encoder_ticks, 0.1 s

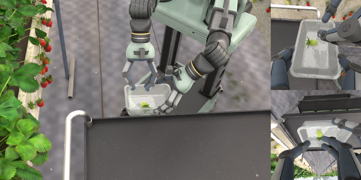R joints -27 106 253 9 -79 -108, 709 203 1039, 33 33 -88, -71 71 0, 29, tips 0 -24 146, 12 23 146, -12 22 147. L joints 21 102 150 36 -84 26, 682 260 997, 46 -45 -77, -70 -71 0, 94, tips 0 57 146, 12 -55 147, -12 -53 147. Torso joints 557. Camera 1291 592 1786, -55 -38 -74, -62 78 6
1743,3257,253,2146,1145,820,29,0,-24,146,12,23,146,-12,22,147,2287,3208,150,2458,1090,2347,94,0,57,146,12,-55,147,-12,-53,147,557

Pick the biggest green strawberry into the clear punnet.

1781,3302,213,2163,1093,791,47,0,-35,146,12,33,146,-12,33,147,2298,3183,171,2463,1104,2323,79,0,54,146,12,-52,147,-12,-50,147,557
